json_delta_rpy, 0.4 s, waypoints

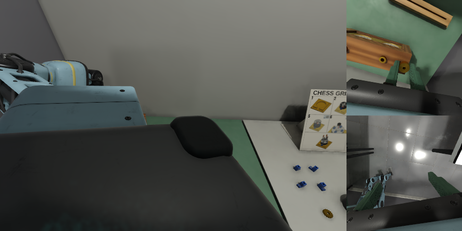R 350 -508 434, 0 0 -100, 0 -100 0, 110. L -47 762 124, 0 0 -100, -97 25 0, 24. Base. Head 70 40. Camera 77 80 625, 26 72 -64, 94 -34 0

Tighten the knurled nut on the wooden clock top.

{"right": {"position": {"x": -0.1, "y": -0.2, "z": 0.3}}, "left": {"position": {"x": -0.1, "y": -0.1, "z": -1.0}, "rotation": {"roll": 0.4, "pitch": 0.3, "yaw": -54.5}, "grip": 0.17}, "base": {"forward": 0.1, "left": -0.1, "turn_left": 0.0}}
